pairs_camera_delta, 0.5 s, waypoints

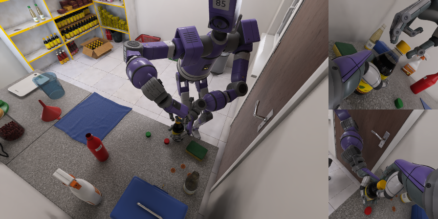R 68 49 731, 2 63 78, 98 14 -14, 36, tips 15 21 124, 24 72 125, 6 72 125, -10 40 66. L 39 120 804, -93 38 2, -28 -73 62, 20, tips 15 -25 123, 21 -65 124, 5 -55 124, -12 -64 120. Camera 1632, 0 -65 -76

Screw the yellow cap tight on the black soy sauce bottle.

R: position x=+2 y=+0 z=-1 rotation rx=-1.2 ry=-20.9 rz=-26.3 grip=-1 thumb thumb_x=+0 thumb_y=-1 thumb_z=+0 index index_x=+0 index_y=-1 index_z=+0 middle middle_x=+0 middle_y=+0 middle_z=+0 ring ring_x=+0 ring_y=+0 ring_z=+0 | L: position x=+0 y=+1 z=+0 rotation rx=+0.2 ry=+0.8 rz=-0.5 grip=-15 thumb thumb_x=+0 thumb_y=-14 thumb_z=-3 index index_x=+0 index_y=+5 index_z=-2 middle middle_x=+0 middle_y=+2 middle_z=-1 ring ring_x=+1 ring_y=+4 ring_z=-2
